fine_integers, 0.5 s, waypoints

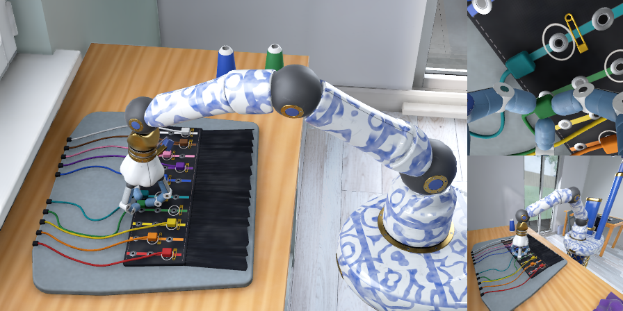R 638 -131 42, 11 -1 -99, -35 93 -5, 18, tips 0 -18 133, 13 8 132, -16 9 133. Camera 545 1085 1245, -7 -75 -66, -99 11 -2
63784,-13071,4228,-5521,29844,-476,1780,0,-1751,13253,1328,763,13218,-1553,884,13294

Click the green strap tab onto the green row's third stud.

57851,-12048,4107,-5528,29856,-469,333,0,-147,12052,-569,-336,11517,648,-413,11392
